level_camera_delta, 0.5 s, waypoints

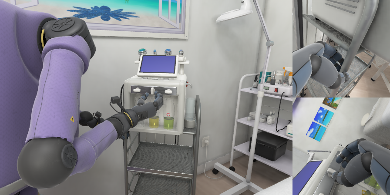R 19 173 726, 19 -34 92, 98 0 -20, 20, tips 17 23 105, 26 59 106, 7 59 106. L -101 406 870, 67 56 -49, -60 1 -80, 9, tips 17 -28 104, 26 -53 107, 7 -53 107. Camera 1075, 0 24 97, 100 0 0

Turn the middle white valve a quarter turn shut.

R505491525500500500489t500500501i500494501m500494501 L500500498499500500491t502481493i500517492m500510496
